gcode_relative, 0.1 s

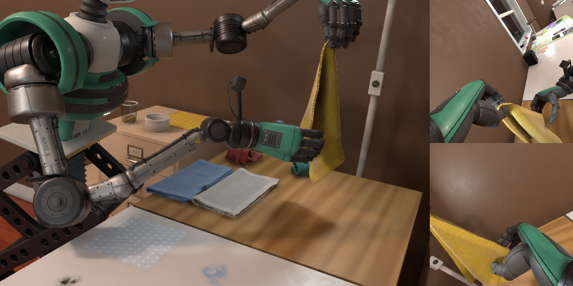R 625 -19 379, 43 89 -17, 90 -43 0, 40, tips 15 19 124, 21 74 125, 4 74 125, -13 75 122, -27 77 109. L 649 48 572, 13 -31 -94, -35 87 -34, 0, tips 16 -42 123, 20 -58 125, 4 -54 123, -13 -53 122, -28 -55 109. Base. Camera 676 -990 670, -24 91 -33, 96 28 7

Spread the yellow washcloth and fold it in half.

T1 G91 G1 X0.0 Y0.0 Z0.0 A0.0 B0.0 C0.0 S39.4
